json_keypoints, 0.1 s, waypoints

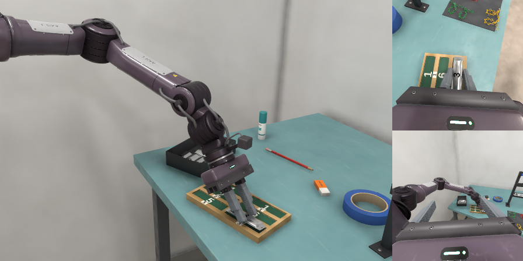R 314 68 1288, 9 98 -17, 99 -10 -2, 110. L 617 419 857, 56 -21 -80, -37 -93 -1, 25. Camera 821 -270 1375, -39 83 -41, 91 43 0
{"right": {"points": [302.7, -50.0, 1308.3, 249.4, 74.1, 1288.7, 378.7, 61.2, 1286.4]}, "left": {"points": [549.9, 444.0, 953.4, 609.2, 397.8, 857.2, 625.7, 439.4, 857.8]}}

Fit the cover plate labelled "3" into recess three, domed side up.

{"right": {"points": [302.5, -50.1, 1308.5, 249.2, 74.0, 1289.0, 378.5, 61.1, 1286.8]}, "left": {"points": [548.4, 444.6, 949.1, 608.9, 400.0, 853.1, 624.4, 440.6, 853.8]}}
